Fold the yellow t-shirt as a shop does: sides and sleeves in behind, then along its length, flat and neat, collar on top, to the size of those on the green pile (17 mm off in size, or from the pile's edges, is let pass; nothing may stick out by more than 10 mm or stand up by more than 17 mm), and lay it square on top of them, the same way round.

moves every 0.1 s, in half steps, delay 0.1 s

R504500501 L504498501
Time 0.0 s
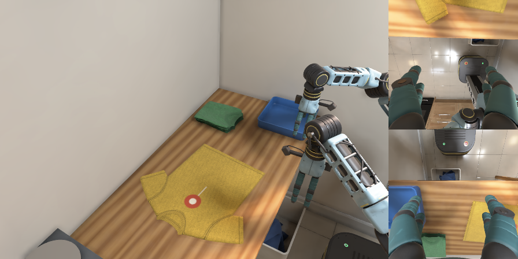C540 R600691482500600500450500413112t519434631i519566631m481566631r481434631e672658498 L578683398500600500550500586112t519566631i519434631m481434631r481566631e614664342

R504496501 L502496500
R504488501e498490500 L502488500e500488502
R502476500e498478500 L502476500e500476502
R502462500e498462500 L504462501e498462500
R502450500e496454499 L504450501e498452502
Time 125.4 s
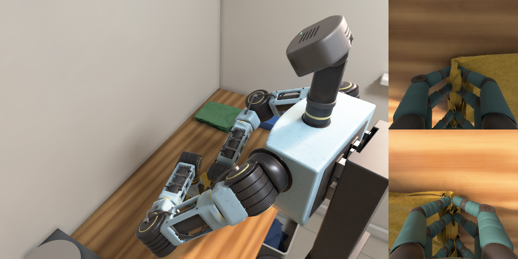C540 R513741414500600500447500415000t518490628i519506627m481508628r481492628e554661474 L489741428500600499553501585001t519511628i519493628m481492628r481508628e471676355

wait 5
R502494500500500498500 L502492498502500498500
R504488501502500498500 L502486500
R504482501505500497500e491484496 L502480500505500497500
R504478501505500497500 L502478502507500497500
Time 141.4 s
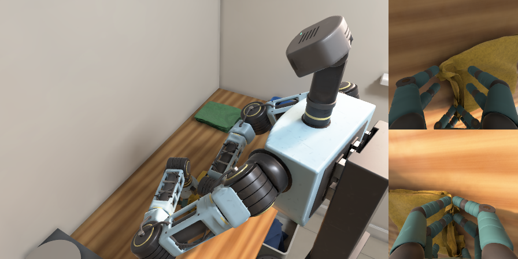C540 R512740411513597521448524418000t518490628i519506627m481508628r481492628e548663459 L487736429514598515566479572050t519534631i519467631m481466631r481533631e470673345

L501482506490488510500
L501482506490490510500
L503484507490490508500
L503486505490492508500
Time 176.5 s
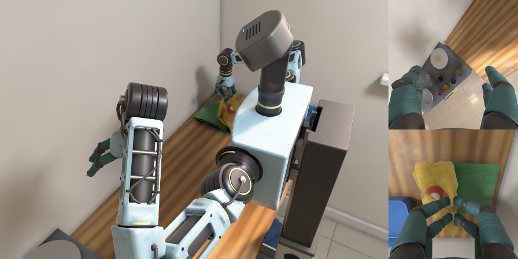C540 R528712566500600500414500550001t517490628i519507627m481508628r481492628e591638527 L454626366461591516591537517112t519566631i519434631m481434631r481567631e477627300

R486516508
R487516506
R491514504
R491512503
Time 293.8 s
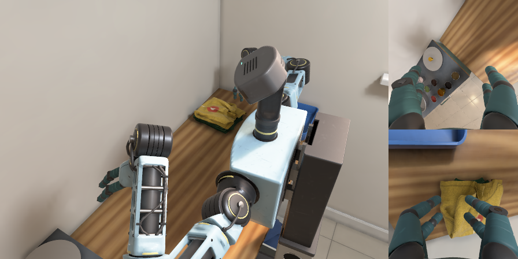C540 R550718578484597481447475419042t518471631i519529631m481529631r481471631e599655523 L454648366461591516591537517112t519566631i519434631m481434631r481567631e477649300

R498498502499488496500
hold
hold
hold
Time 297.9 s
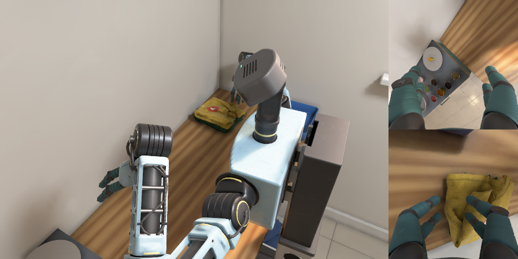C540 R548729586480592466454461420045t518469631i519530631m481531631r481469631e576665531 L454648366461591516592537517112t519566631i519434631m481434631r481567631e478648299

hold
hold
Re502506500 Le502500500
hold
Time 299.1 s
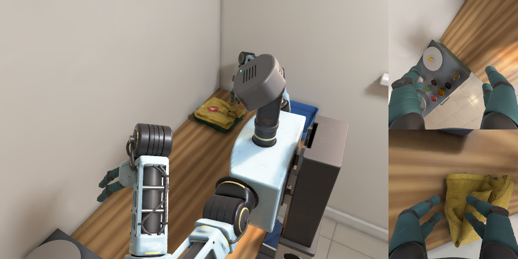C540 R548729586480592466454461420045t518469631i519530631m481531631r481469631e577667531 L454648366461591516592537517112t519566631i519434631m481434631r481567631e478649300

Re502506500 Le502500502
hold
hold
hold
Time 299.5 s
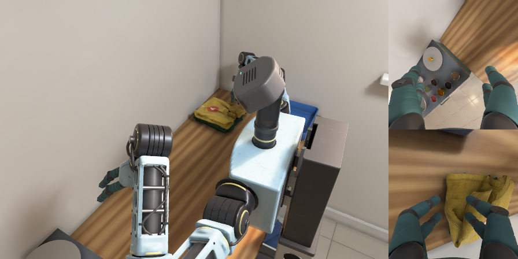C540 R548729586480592466454461420045t518469631i519530631m481531631r481469631e578669531 L454648366461591516592536517112t519566631i519434631m481434631r481567631e479649300

hold
Re502506500 Le502502500
hold
hold
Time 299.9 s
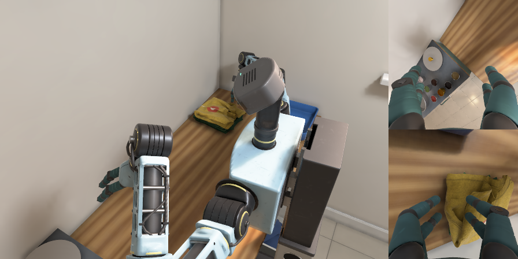C540 R548729586480592466454461420045t518469631i519530631m481531631r481469631e578669531 L454648366461591516592537517112t519566631i519434631m481434631r481567631e479649300

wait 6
R500500498
R503504496
R505506495502500502500
R507508493
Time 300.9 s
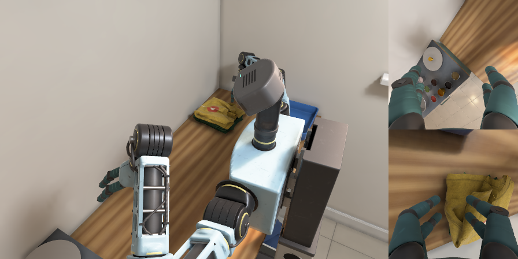C540 R548729586480592466454461420045t518469631i519530631m481531631r481469631e578669531 L454648366461591516592537517112t519566631i519434631m481434631r481567631e479649300

R510510492502500502500
R510510492502500502500
R508510491 L500500498
R508510491502500502500
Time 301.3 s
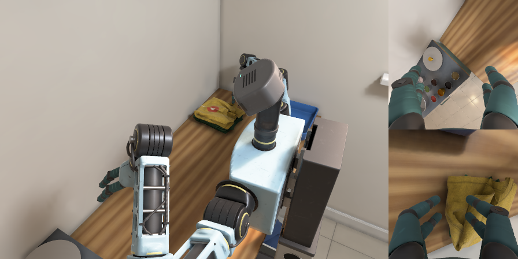C540 R549731585479592467455461420045t518469631i519530631m481531631r481469631e581669530 L454648366461591516592537517112t519566631i519434631m481434631r481567631e479649300

R508510491
R509508494
R507510493
R507510493
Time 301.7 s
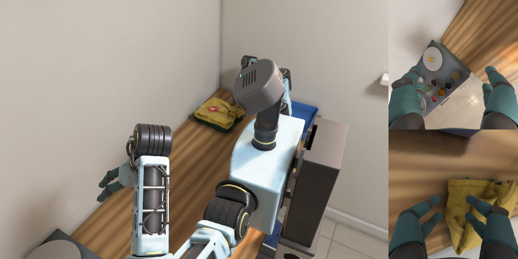C540 R550733584478592468455461420045t518469631i519530631m481531631r481469631e584669530 L454648366461591516592537517112t519566631i519434631m481434631r481567631e479649300

R505512493
R505508495
R503506496
R502504498
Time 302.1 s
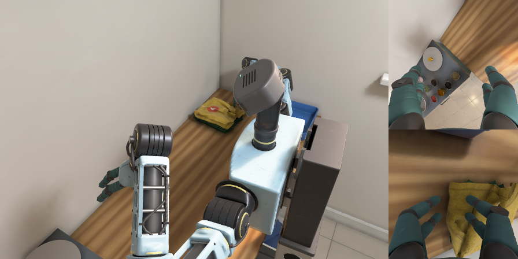C540 R551735583478592468455461420045t518469631i519530631m481531631r481469631e585669529 L454648366461591516592537517112t519566631i519434631m481434631r481567631e479649300

R500504498
R500504498
R500504498
R502504498
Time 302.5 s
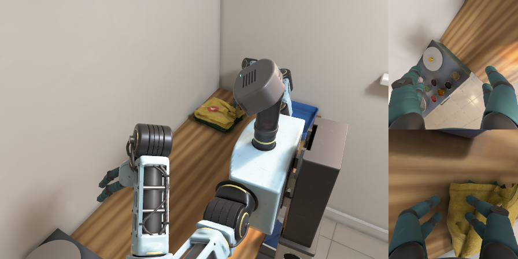C540 R551736583478592468455461420045t518469631i519530631m481531631r481469631e585670529 L454648366461591516592537517112t519566631i519434631m481434631r481567631e479649300

R502504498
R500504498
R500504498
R500504498
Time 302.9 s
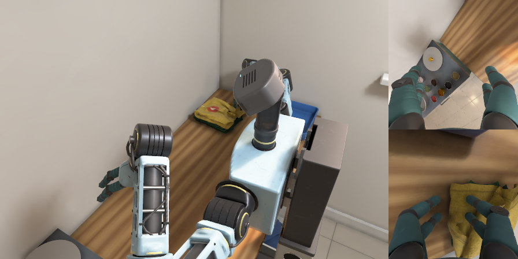C540 R551737583478592468455461420045t518469631i519531631m481531631r481469631e584670529 L454648366461591516592537517112t519566631i519434631m481434631r481567631e479649300

R500504498
R500498498
hold
hold
hold
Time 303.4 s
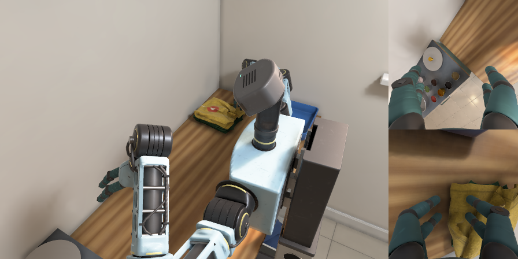C540 R551738583478592467455461420046t518469631i519531631m481531631r481469631e584670529 L454648366461591516592537517112t519566631i519434631m481434631r481567631e479649300

Rm500501500
hold
R501500496500500502500
R499502494i500501500
R497502491499500504500
R498502489497500504500
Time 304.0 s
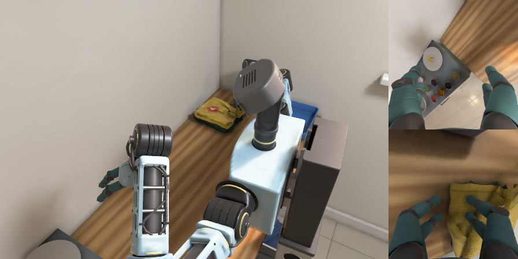C540 R551738583478592467455460420045t518469631i519530631m481531631r481469631e584670529 L454648366461591516592537517112t519566631i519434631m481434631r481567631e479649300

R496502489497500504500
R494502487495500503500
R494502487
R494502487495500503500
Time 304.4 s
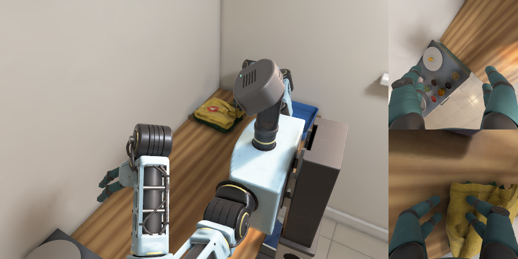C540 R550738581476591465456458421045t518469631i519530631m481531631r481469631e585670529 L454648366461591516592537517112t519566631i519434631m481434631r481567631e479649300

R494502487i500502501
R494502487495500503500
hold
Rm500499500
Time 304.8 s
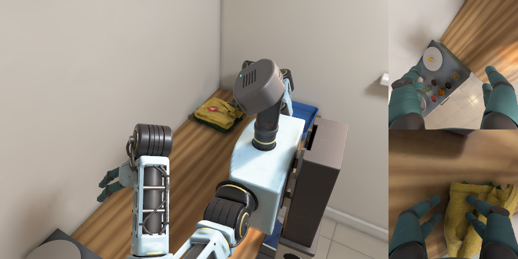C540 R549738579474589463457455422046t518469631i519531631m481531631r481469631e585670529 L454648366461591516592537517112t519566631i519434631m481434631r481567631e479649300

hold
hold
R501500496500500502500t500501500i500500501m500499500r500501500
R499502496495498507500t500505499i500493499m500493499r500507499
R499504494489498514500t500503500i500497500m500497500r500503500
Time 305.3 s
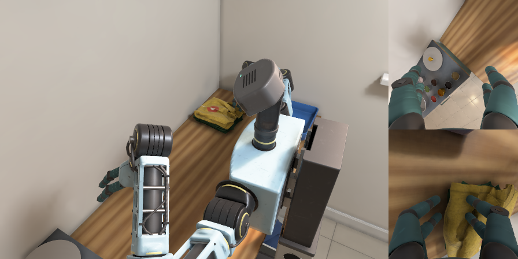C540 R549738579473589462457454422045t518469631i519530631m481530631r481470631e585670529 L454648366461591516592537517112t519566631i519434631m481434631r481567631e479649300

R499504494486498520500t500508498i500487497m500487497r500513497
R499504494484498521500t500501500i500498500m500499500r500501500
R501504494486498520500t500505499i500491498m500492498r500509498
R501504496489498514500t500498501i500500501m500502501r500498501
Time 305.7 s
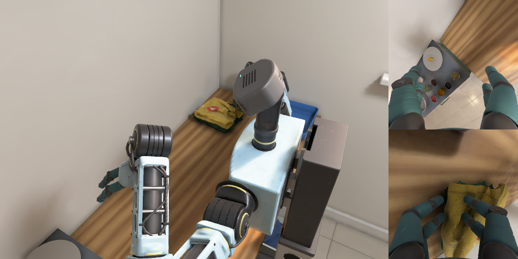C540 R548738578465582454464443426035t518475630i519526630m481523630r481477630e580673530 L454648366461591516592537517112t519566631i519434631m481434631r481567631e479649300

R501502496t500503500i500494499m500495499r500505499
R499498494502500500500t500501501i500502501m500502501r500498501
R499496494511500496500t500507499i500489498m500490498r500510498
R499494494518502491500t500503501i500497501m500500502r500501501
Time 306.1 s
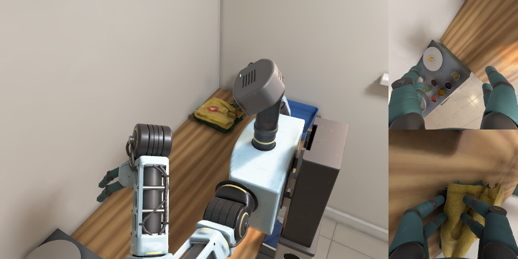C540 R548738578462579452466440428032t518477631i519525630m481521630r481478630e576676531 L454648366461591516592536517112t519566631i519434631m481434631r481567631e479649300

R501492496521502487500i500497501
R500492498521502486500t500506498i500488497m500492498r500511497
R500492500521502484500t500520492i500469487m500471486r500530486
R500492500521502486500t500529484i500456473m500458472r500543472
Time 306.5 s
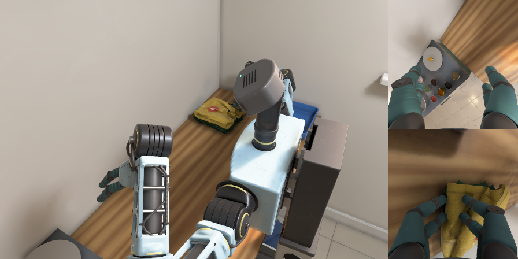C540 R548737577468586461462451422023t518483630i519522630m481516630r481482630e587670529 L454648366461591516592537517112t519566631i519434631m481434631r481567631e479649300

R500496500514502488500t500522488i500462477m500467478r500537476
R500504498495500505500t500511496i500476488m500479488r500527486
Rt500507498i500482492m500484492r500521490
hold
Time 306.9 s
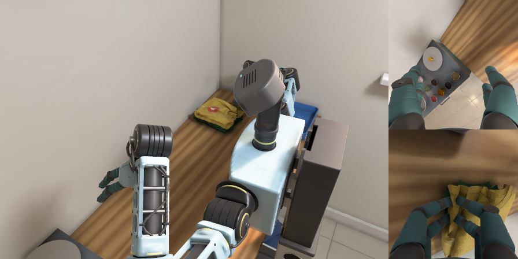C540 R548736578470589465459455421000t518494626i519510627m481506626r481490628e591668527 L454648366461591516592537517112t519566631i519434631m481434631r481567631e479649300

R500504498498498502500t500509497i500481491m500482491r500522489
hold
Ri500480490r500523488
Rt500511495i500477488m500479488r500526486
